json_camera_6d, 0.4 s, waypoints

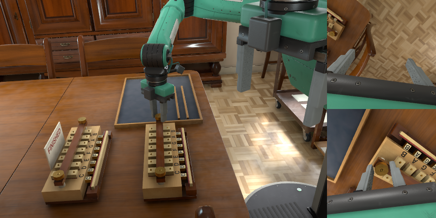R -15 22 971, 5 88 47, 70 31 -65, 35. L 154 -16 403, 6 87 48, 48 40 -78, 110. Base. Camera 576, -6 -88 -48
{"right": {"position": [-0.015, 0.022, 0.971], "rotation": [0.715, -0.362, 0.598, 0.697, 0.307, -0.647], "gripper": 0.035}, "left": {"position": [0.154, -0.016, 0.403], "rotation": [0.873, -0.279, 0.400, 0.484, 0.399, -0.779], "gripper": 0.110}, "base": [0.000, 0.000, 0.000]}

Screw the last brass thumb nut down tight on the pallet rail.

{"right": {"position": [-0.015, 0.023, 0.971], "rotation": [0.751, -0.346, 0.562, 0.658, 0.327, -0.679], "gripper": 0.000}, "left": {"position": [0.154, -0.016, 0.403], "rotation": [0.877, -0.277, 0.393, 0.478, 0.398, -0.783], "gripper": 0.110}, "base": [-0.001, 0.001, 0.000]}
